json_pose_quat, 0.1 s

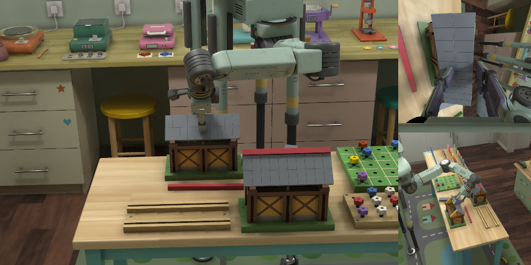R 463 -350 176, -57 23 -79, -73 30 61, 47. Base. Camera 1911 -908 831, -85 32 -41, 37 93 -3
{"arm": {"position": [0.463, -0.350, 0.176], "rotation": [0.182, 0.529, -0.784, -0.268], "gripper": 0.047}, "base": [0.000, 0.000, 0.000]}

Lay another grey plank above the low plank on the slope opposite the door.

{"arm": {"position": [0.465, -0.351, 0.184], "rotation": [0.183, 0.529, -0.784, -0.269]}}
